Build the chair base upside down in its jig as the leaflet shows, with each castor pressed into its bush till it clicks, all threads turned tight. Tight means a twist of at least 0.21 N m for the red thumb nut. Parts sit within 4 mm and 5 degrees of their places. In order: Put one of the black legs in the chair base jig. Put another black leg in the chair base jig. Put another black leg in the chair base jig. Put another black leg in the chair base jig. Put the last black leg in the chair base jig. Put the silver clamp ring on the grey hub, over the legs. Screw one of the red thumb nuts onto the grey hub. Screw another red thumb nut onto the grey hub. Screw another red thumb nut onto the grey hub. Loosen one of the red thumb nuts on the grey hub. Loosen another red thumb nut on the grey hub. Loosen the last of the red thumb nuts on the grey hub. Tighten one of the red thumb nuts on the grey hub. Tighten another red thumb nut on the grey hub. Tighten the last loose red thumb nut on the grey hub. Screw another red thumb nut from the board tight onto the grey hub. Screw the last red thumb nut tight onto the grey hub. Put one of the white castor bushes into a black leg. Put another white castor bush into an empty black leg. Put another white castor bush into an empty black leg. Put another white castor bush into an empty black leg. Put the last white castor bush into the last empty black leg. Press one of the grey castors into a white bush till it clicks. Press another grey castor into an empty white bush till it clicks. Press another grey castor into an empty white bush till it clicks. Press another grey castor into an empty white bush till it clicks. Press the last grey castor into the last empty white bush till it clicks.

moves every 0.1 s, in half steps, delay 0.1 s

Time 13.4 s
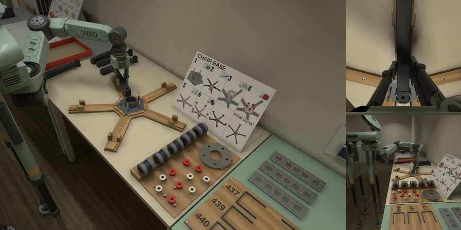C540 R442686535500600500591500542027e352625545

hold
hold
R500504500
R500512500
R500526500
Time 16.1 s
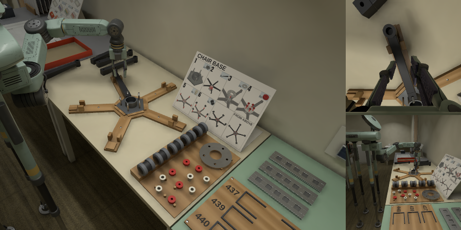C540 R436683553500600499600500507037e346630546

R461502631502578500500
R461502631502578502500
R465510617502570502500
R469520600502560500500
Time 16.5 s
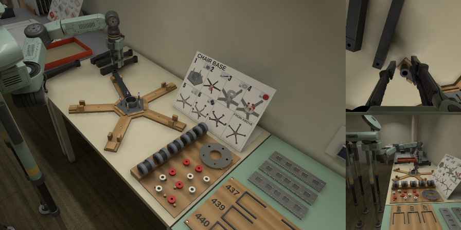C540 R428684579500600499588499453037e345636547

R480528567502540500500
R490528537504524500500
R499518512
R500508504
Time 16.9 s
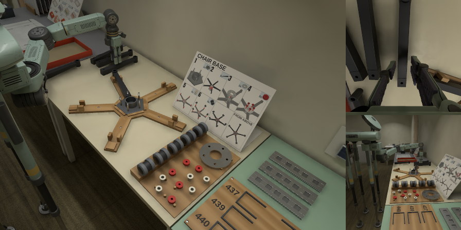C540 R423688594500600499570499428037e347640549

hold
R500500500500500500500
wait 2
R500508498
R500518496500502500500
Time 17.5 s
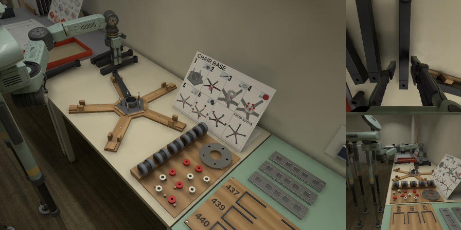C540 R423689595500600500569500427037e346641549

R500536498
R500546498
R502540500
R500526500
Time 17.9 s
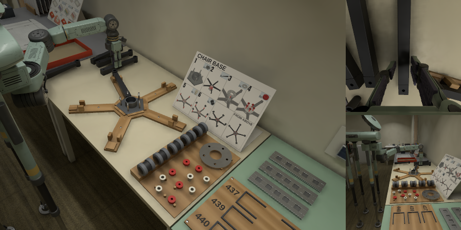C540 R423696595500600500568500427037e345644549

R500512500
R500504500
hold
R500500500500500500463
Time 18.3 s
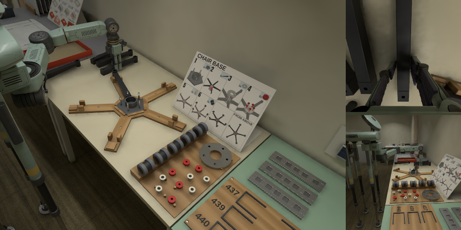C540 R423699594500600500568500427037e345646549

hold
hold
hold
hold
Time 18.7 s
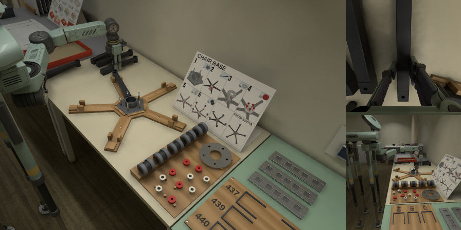C540 R423699594500600500568500427028e345646549

hold
hold
hold
hold
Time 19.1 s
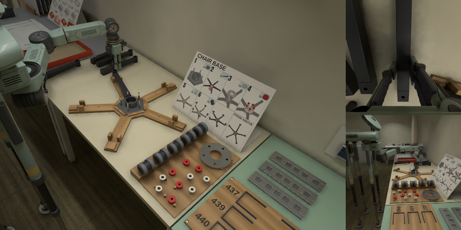C540 R423699594500600500568500427028e345646549

hold
R500490500
R500474498500504500500
R501442488500516500500
R501414472500530500500
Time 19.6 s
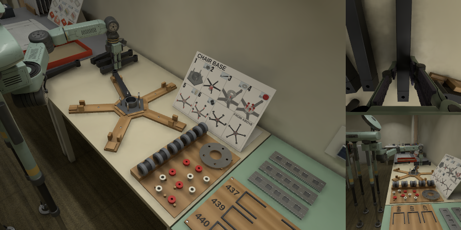C540 R423697594500600500567500426028e345645549

R501410454500550500500
R499422440500568500500e484456488
R499454436500576500500e478462486
R500480434500576500500
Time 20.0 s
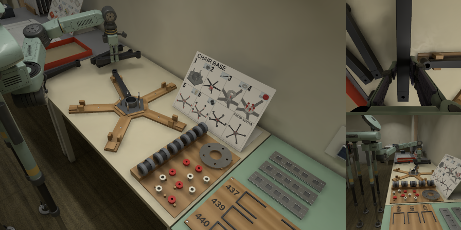C540 R423679584500600501533501406028e343636547

R500496432498578500500
R500500432498578500500
R500498430498580500500e481500494
R498500432500576500500e483484490
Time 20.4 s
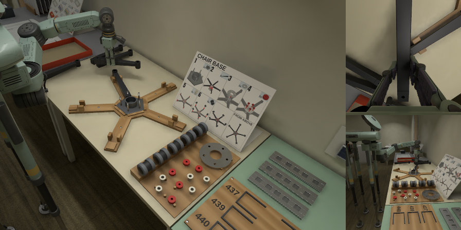C540 R423678570500600501477501403028e338635545

R500500432500578500500e485488492
R498500430498578500500e492500497
R500498432498578500500
R500500430498578500500
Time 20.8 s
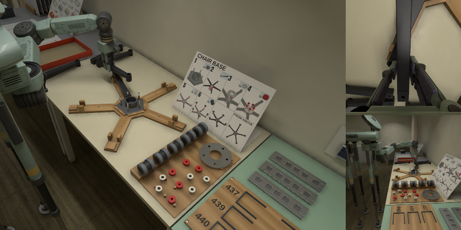C540 R423678556500600500429500429028e335633544

R500498430498578500500e495486494
R500500432498578500500e497484494
R498498434500578500500e502500500
R500500432500580500500e507518507
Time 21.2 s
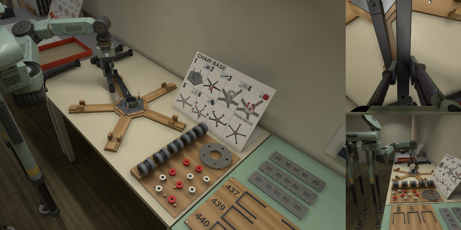C540 R423678542500600500402500478028e334632543

R500498432500578500500e506492499
R500498432498576500500e508482497
R498498432498576502500e513498505
R500500432498578500500e521516512
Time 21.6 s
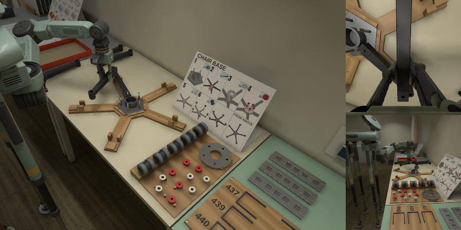C540 R423678527500600500406500534028e335632543

R500500432498578500500e523504507
R500500434500578500500e520482500
R500498432500578500500e527488503
R500498432498578500500
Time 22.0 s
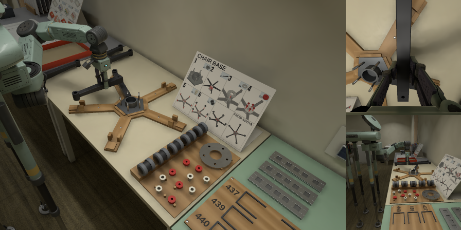C540 R423678513500600501439500579028e339632545

R499500438498570500500
R500502446500560500500
R500504464500540500500
R500508482498522502500
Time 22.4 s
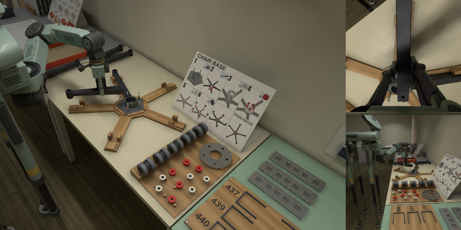C540 R423678501501600501482500598028e346634547

hold
R500502498
R500500500
hold
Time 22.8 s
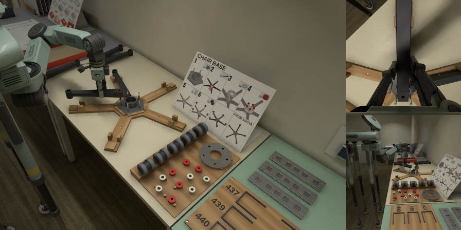C540 R423679500500600500487500599028e349636548

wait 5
R500500500
R500504500
R500512500
R500520498
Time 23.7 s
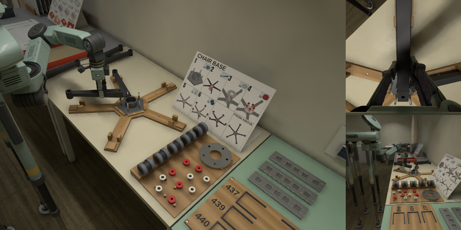C540 R423680500500600500487500599028e349636548

R500524498
R500526500
R500520500
R500514500
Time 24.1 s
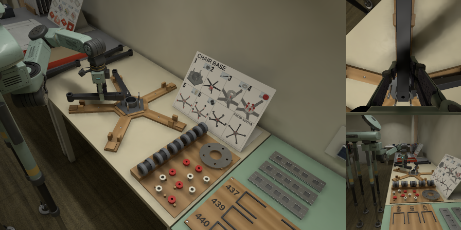C540 R423685500500600500487500599028e349639549

R500506500
hold
hold
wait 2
R500504500
